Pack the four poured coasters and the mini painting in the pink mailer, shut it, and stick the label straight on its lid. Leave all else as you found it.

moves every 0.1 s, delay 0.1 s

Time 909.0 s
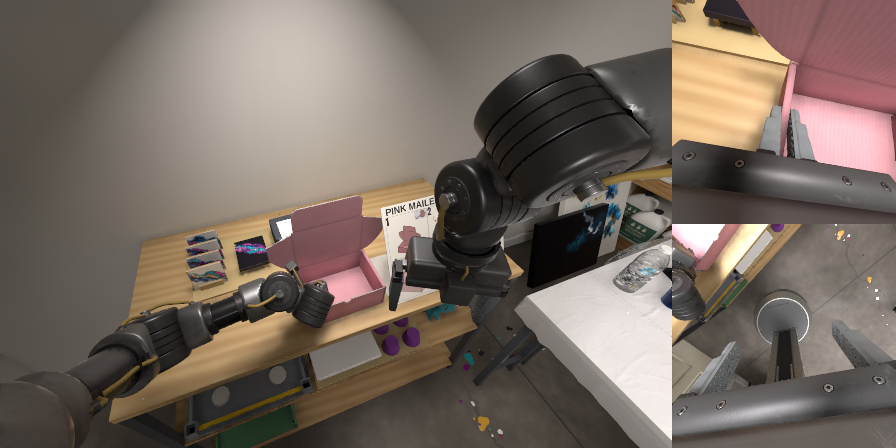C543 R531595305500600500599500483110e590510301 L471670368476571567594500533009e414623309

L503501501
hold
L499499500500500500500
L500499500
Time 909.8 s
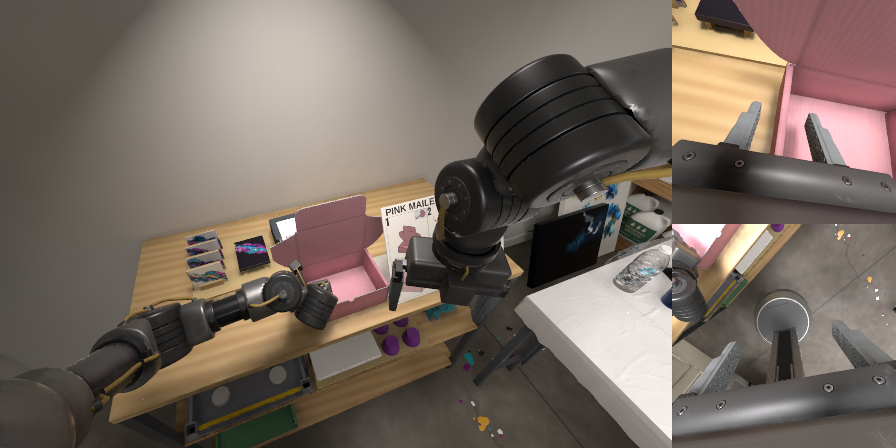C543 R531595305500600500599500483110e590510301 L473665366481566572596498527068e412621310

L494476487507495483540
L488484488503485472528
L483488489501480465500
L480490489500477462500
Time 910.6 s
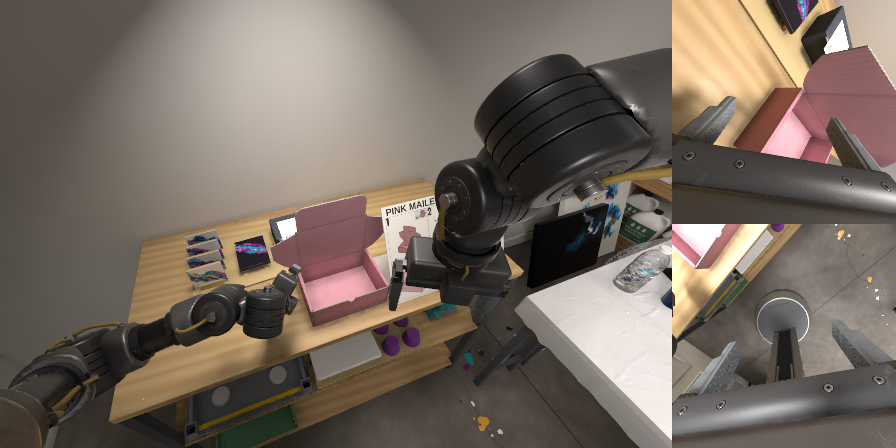C543 R531595305500600500599500483110e590510301 L461653357502569572545435561110e389622297

L470491499500473465500e461483483
L468494503501472466500e457462501
L466496508502471466500e458454509
L466499513503471467500e470469500
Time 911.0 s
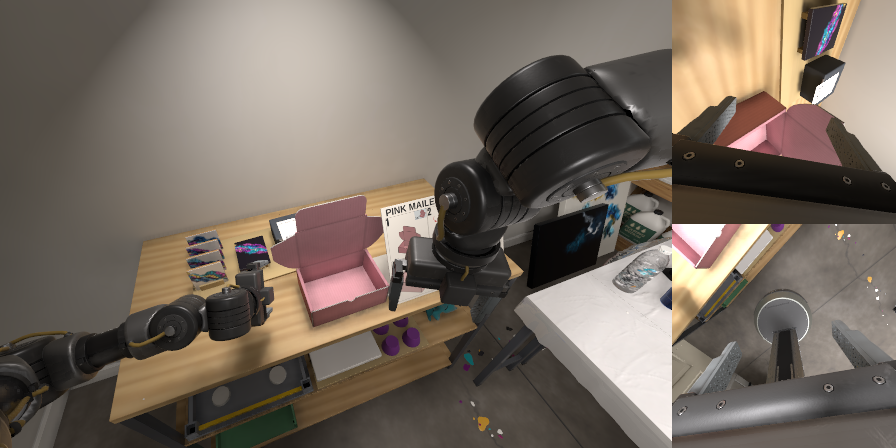C543 R531595305500600500599500483110e590510302 L447650358508566575476428565110e370610292

L466502515504470468500e482488489
L465502517505470469500
L463502520507470469500
L460503522509469469500
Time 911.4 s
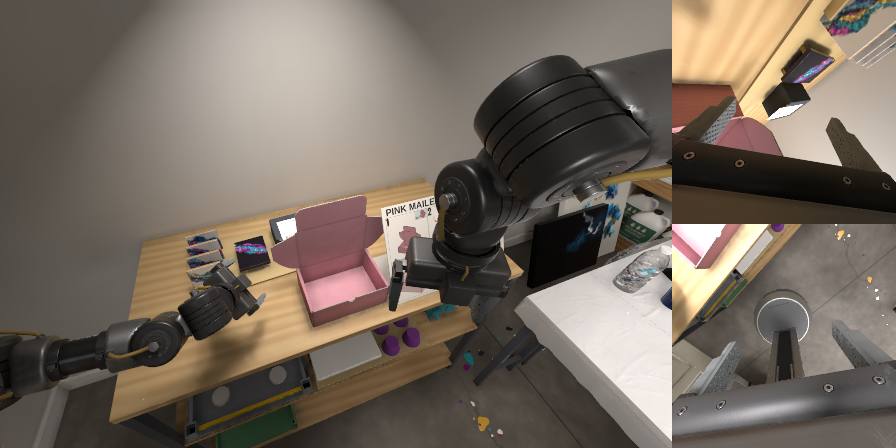C543 R531595305500600500599500483110e590510302 L435651364504560580430445545110e365608289

L457506523511468470500
L454511522513467472500
L449516520513466474500
L448529511512466478500e520526490
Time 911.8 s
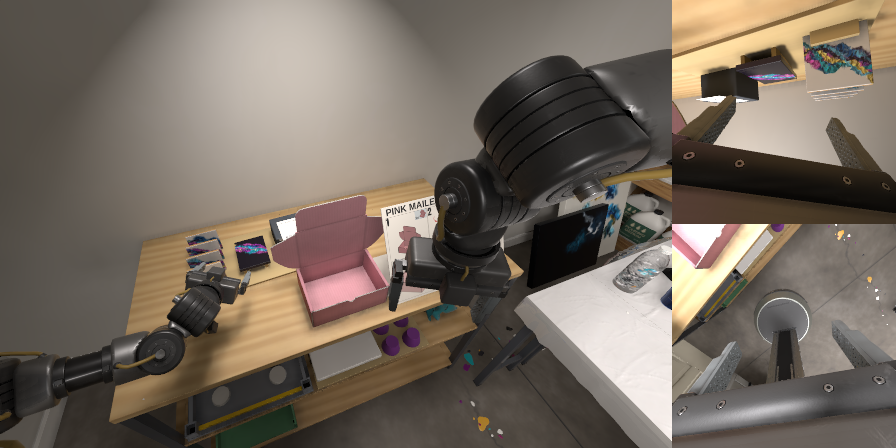C543 R531596305500600500599500483110e590510301 L418654373489548587402478500110e365613282

L451539501509469483500
L467533496505479490500
hold
L498503499500498500500
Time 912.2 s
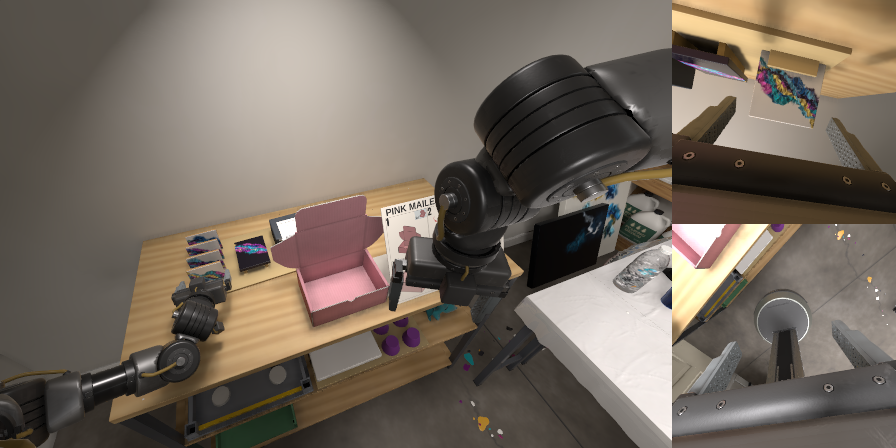C543 R531595305500600500599500483110e590510301 L401666374468544584406500465110e372622278

hold
hold
hold
L496511511500499500500
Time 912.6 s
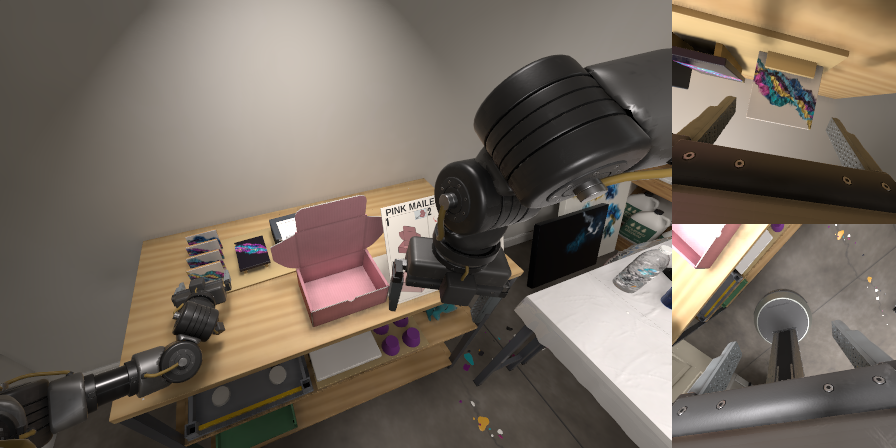C543 R531595305500600500599500483110e590510302 L401666374468544584407500464110e373622278

L492521520500498500500
L490523524
L492518521499500500460
L495510513500500500460
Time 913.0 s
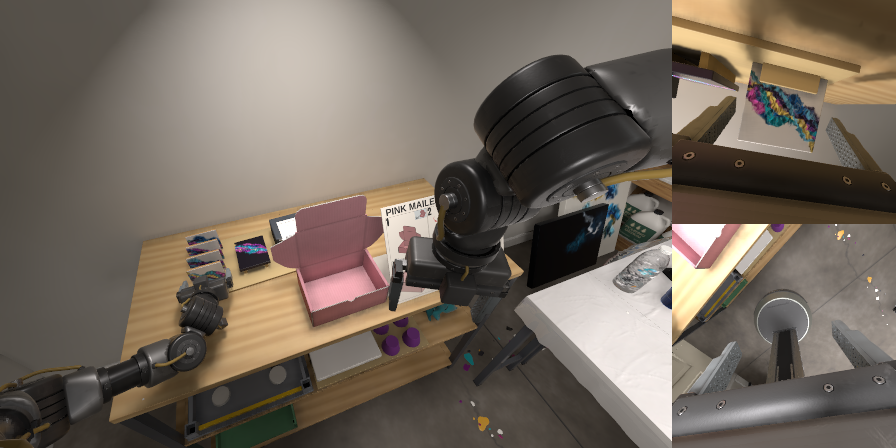C543 R531595305500600500599500483110e590510301 L398673381466544583407500462110e376624280

L498504505500500499460
L500501499500500499460
L500500499499500500490
L500500499500500500490
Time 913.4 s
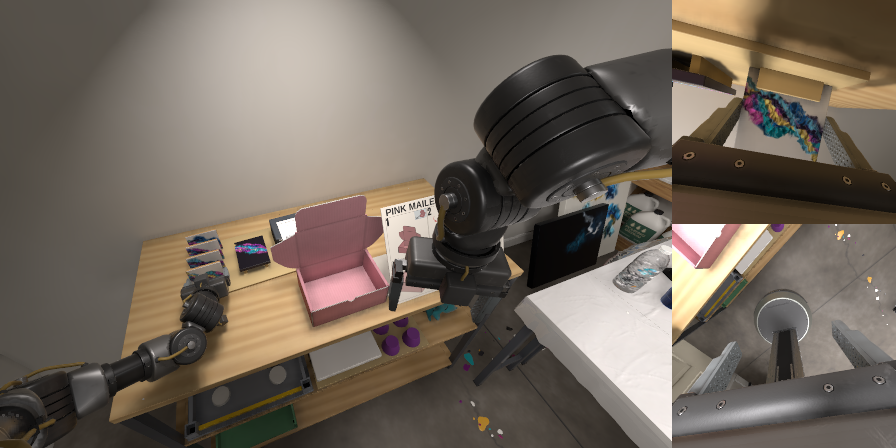C543 R531595305500600500599500483110e590510302 L397675384466544583407500462095e377625281

L501497500500500500490
L501480500
L504463499499502501500e482484504
L521457490494513508500
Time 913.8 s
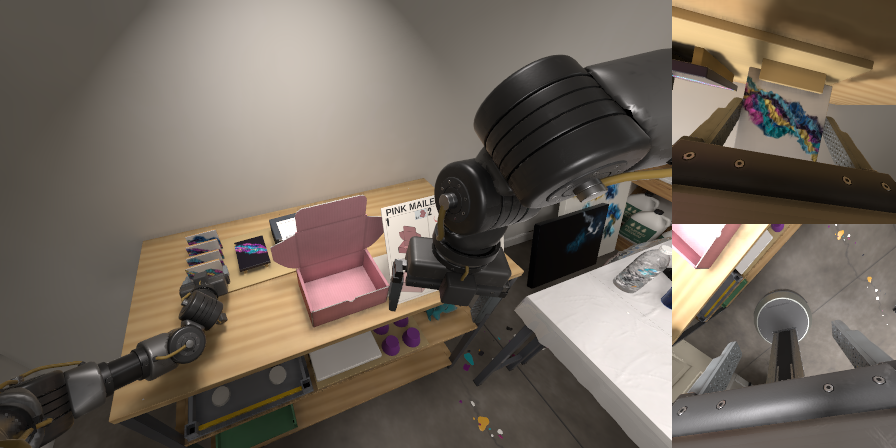C543 R531595305500600500599500483110e590510301 L398670384466544583407500462095e377624281

L540462481489525517500
L551471476485533524500
L550480476485534527500
L548487476486534530500
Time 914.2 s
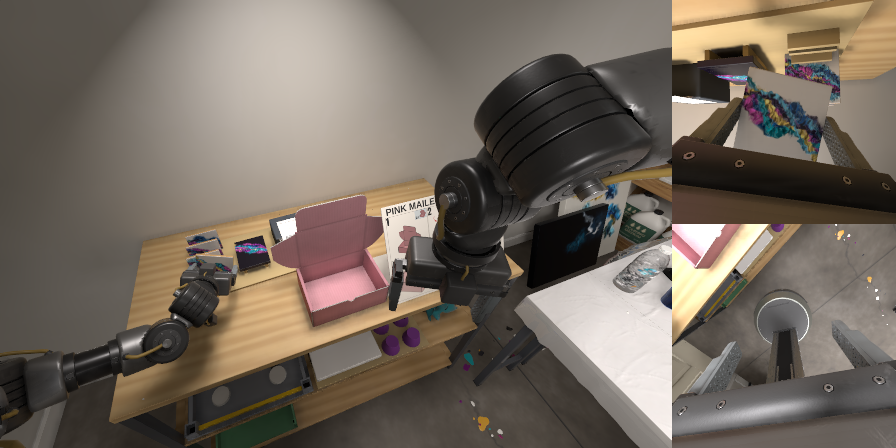C543 R531595305500600500599500483110e590510302 L413656376483551584404473497095e367614283

L545491476487533531500e494483514
L543493477489534532500
L540495478490534532500
L539496478492533532500
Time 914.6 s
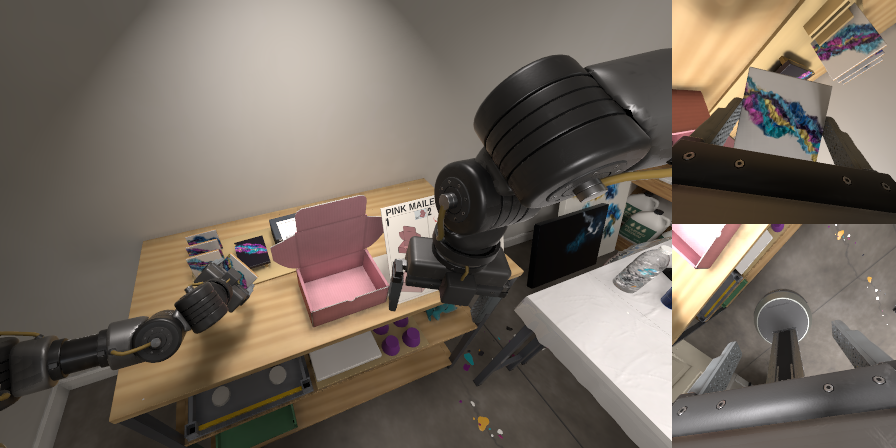C543 R531595305500600500599500483110e590510301 L430653367497560580434439544095e364608288

L538496479494532532500e512507510
L540497482496533532500e521521503
L542498486497534533500e532539493
L542499491498533533500e541543494
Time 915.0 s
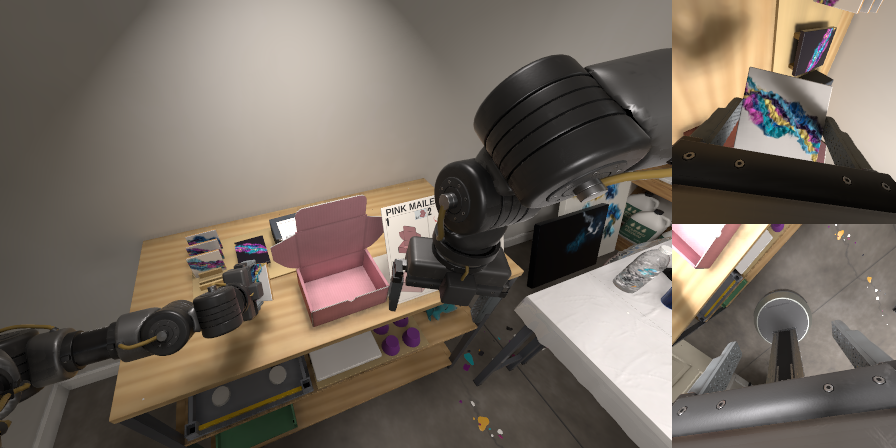C543 R531595305500600500599500483110e590510301 L447651358505567574499425567095e372614290

L542499496499533534500e546537502
L541498504501533536500e549526513
L544503507500532536500e552521516
L543503513501531535500e550510524
